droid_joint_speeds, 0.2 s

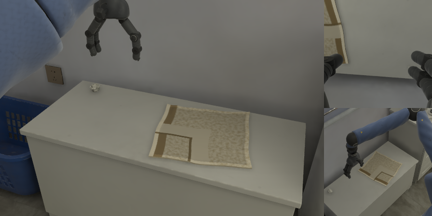R joints 119 23 -120 100 -68 23 73, 784 -81 709, 0 1 -100, -3 100 1, 120, tips 0 -74 177, 15 68 178, -15 68 178. Torso joints 347. Camera -103 -590 1120, 79 31 -53, 36 -93 0

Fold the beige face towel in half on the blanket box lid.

[0.05, 0.34, -0.14, 0.25, 0.02, -0.16, -0.20, 0.32, 0.000, 0.023, 0.001, 0.000, -0.036, 0.000, 0.000, -0.036, 0.000, 0.010]
